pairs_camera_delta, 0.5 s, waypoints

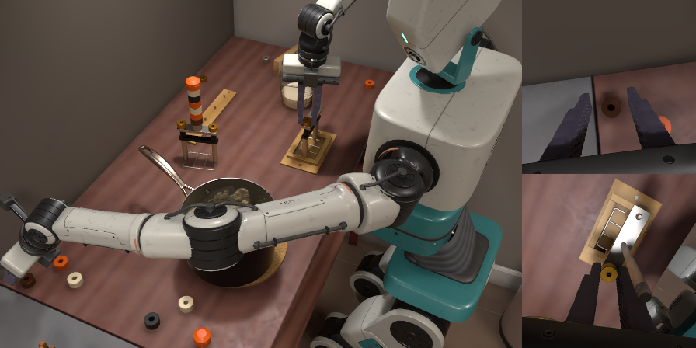R 114 -137 1299, -1 72 69, 99 8 -7, 22. L -490 192 1077, -52 44 73, 40 -63 66, 48. Base. Camera 941, 0 -72 -69

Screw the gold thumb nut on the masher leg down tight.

R: position x=+0 y=+0 z=+0 rotation rx=-0.3 ry=+28.6 rz=+27.5 grip=+15 | L: position x=+0 y=+0 z=+0 | base forward=+0 left=+0 turn_left=+0.0
